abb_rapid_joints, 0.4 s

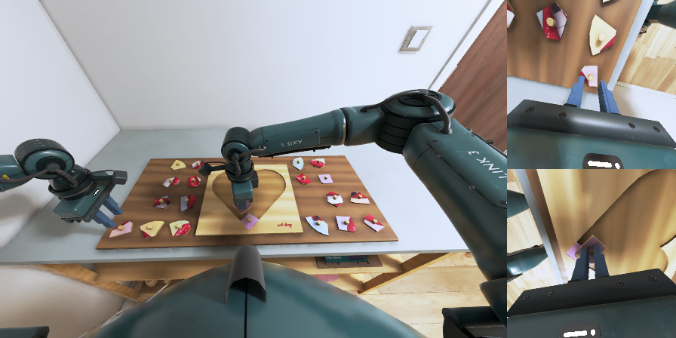R joints 94 11 -105 97 -88 75 -13, 402 23 74, 0 1 -100, 99 15 0, 11. L joints 92 83 -102 120 -94 81 -52, 357 369 85, 0 -1 -100, -100 -2 0, 27. Torso joints 365. Base. Camera 111 -2 497, 71 -2 -70, -3 -100 0
T_ROB_R: MoveAbsJ [93.7,10.5,-104.7,96.5,-87.8,75.4,-13.5], vmax, fine, tool0;
T_ROB_R: g_MoveTo 10.7;
T_ROB_L: MoveAbsJ [92.0,82.7,-101.5,119.6,-94.1,81.3,-51.6], vmax, fine, tool0;
T_ROB_L: g_MoveTo 26.7;
Set_torso [365.3];
Set_base [0.0,0.0,0.0];

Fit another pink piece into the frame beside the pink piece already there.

T_ROB_R: MoveAbsJ [92.5,9.0,-105.3,95.2,-88.8,74.7,-15.1], vmax, fine, tool0;
T_ROB_R: g_MoveTo 0.0;
T_ROB_L: MoveAbsJ [90.4,83.3,-102.2,118.1,-95.3,79.6,-58.3], vmax, fine, tool0;
